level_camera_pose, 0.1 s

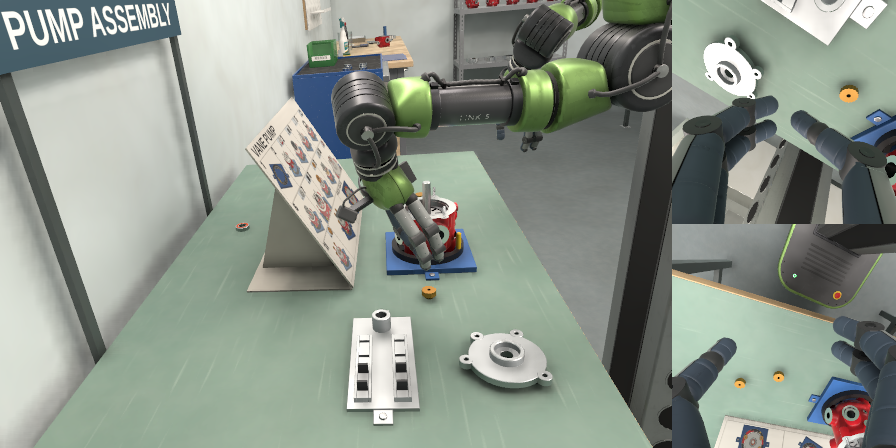R 367 319 1079, 0 100 0, 31 0 -95, 82, tips 0 -51 145, 12 49 146, -12 49 146. L 100 353 645, 43 88 -20, -24 33 91, 11, tips 0 15 145, 12 -14 147, -12 -13 147. Base. Camera 1319, -4 41 91, 100 9 0
R592580520500600500531500405082t500500500i500500500m500500500 L525588411543588480476533591011t500500500i500500500m500500500 B500500500

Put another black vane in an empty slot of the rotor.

R592580520500600500531500405083 L517596394545588485462534586011
